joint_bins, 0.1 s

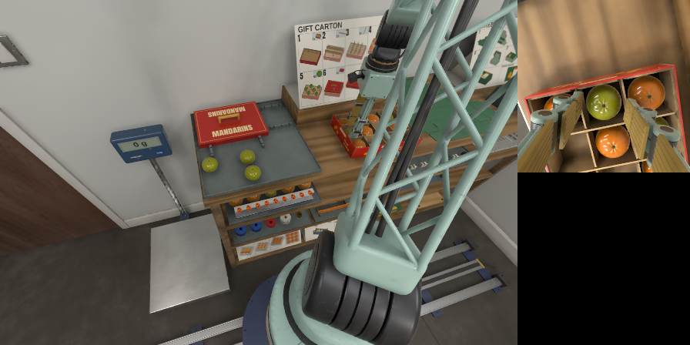R joints 51 30 120 0 30 -101, 428 -498 68, 0 0 -100, 76 -65 0, 62. Torso joints 78. Camera 44 171 640, 53 -32 -79, -52 -86 0

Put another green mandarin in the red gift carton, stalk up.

128 126 127 128 131 128 90 128
